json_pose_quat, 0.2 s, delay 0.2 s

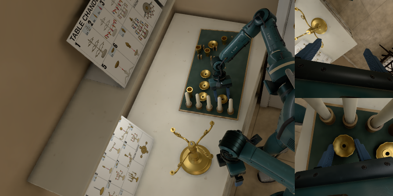R 262 -390 27, 6 47 -88, 99 -11 1, 52. L 398 122 520, 0 0 -100, 0 100 0, 110. Base. Camera 525 443 1626, 7 -52 -85, -95 22 -21
{"right": {"position": [0.262, -0.390, 0.027], "rotation": [0.160, -0.722, -0.648, -0.183], "gripper": 0.052}, "left": {"position": [0.398, 0.122, 0.520], "rotation": [0.000, -0.001, 1.000, 0.000], "gripper": 0.110}, "base": [0.000, 0.000, 0.000]}

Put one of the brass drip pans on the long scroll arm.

{"right": {"position": [0.263, -0.389, 0.075], "rotation": [0.160, -0.722, -0.648, -0.184], "gripper": 0.042}}
